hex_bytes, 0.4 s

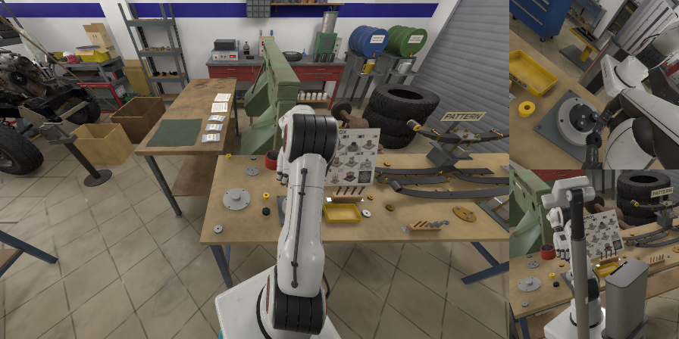R 170 628 556, -3 100 1, 2 1 -100, 9, tips 25 45 154, 26 87 156, 9 64 89, -14 60 80, -31 59 72. Base. Camera 720, 0 69 73, 100 0 0

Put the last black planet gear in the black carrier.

981AA383083D77AB45FFF800800800800800800800800800800800800800800800800800800
